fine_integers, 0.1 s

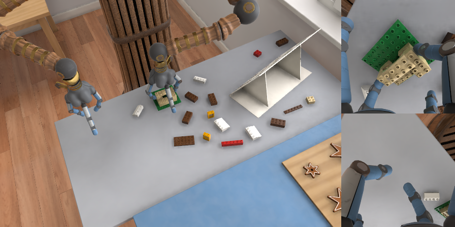R 389 -450 122, 0 0 -100, 5 100 0, 41, tips 0 -30 179, 146 0 157, 0 30 179, -146 0 157. L 399 -72 40, -2 -1 -100, 5 100 -1, 90, tips 0 54 178, 117 0 177, 0 -55 178, -124 0 174. Base. Camera 1342 -357 1197, -56 18 -81, 42 90 -9
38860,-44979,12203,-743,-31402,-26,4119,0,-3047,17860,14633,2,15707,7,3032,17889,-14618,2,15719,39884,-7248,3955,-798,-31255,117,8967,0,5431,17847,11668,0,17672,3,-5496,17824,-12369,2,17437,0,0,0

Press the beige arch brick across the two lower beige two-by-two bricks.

38876,-44988,12185,-743,-31404,-15,4137,0,-2990,17875,14678,2,15649,6,3066,17903,-14675,2,15653,39886,-7293,3513,-785,-31200,160,7440,0,3909,17403,11693,0,17653,-9,-3307,17227,-12929,1,17069,10,-1,-1
